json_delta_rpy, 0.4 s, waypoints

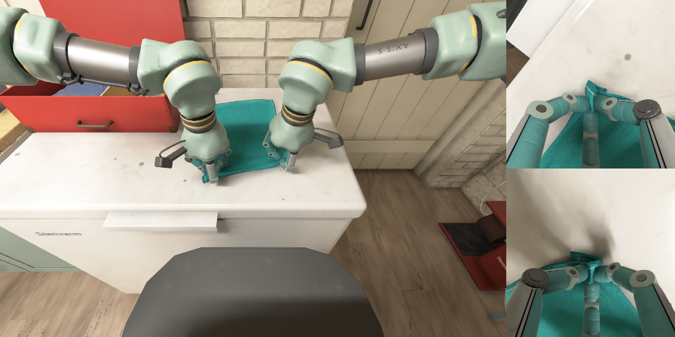R 479 -74 19, 20 5 -98, -59 80 -8, 5, tips 0 -11 142, 8 6 142, -9 7 142. L 435 94 17, 8 -1 -100, 24 97 1, 5, tips 0 12 143, 9 -4 142, -9 -5 142. Base. Head 0 48. Camera 104 0 402, 67 0 -75, 0 -100 0

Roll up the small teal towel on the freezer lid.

{"right": {"position": {"x": 2.7, "y": -1.2, "z": 15.1}, "rotation": {"roll": -0.1, "pitch": 0.0, "yaw": -0.1}, "grip": 0.06, "thumb": {"thumb_x": 0.0, "thumb_y": 16.8, "thumb_z": -10.1}, "index": {"index_x": -21.0, "index_y": -13.2, "index_z": -17.0}, "middle": {"middle_x": 22.9, "middle_y": -14.2, "middle_z": -17.1}}, "left": {"position": {"x": 2.6, "y": 1.3, "z": 14.2}, "rotation": {"roll": 0.1, "pitch": 0.3, "yaw": 0.1}, "grip": 0.07, "thumb": {"thumb_x": 0.0, "thumb_y": -17.7, "thumb_z": -10.4}, "index": {"index_x": -22.9, "index_y": 12.2, "index_z": -17.3}, "middle": {"middle_x": 24.0, "middle_y": 14.0, "middle_z": -18.1}}}
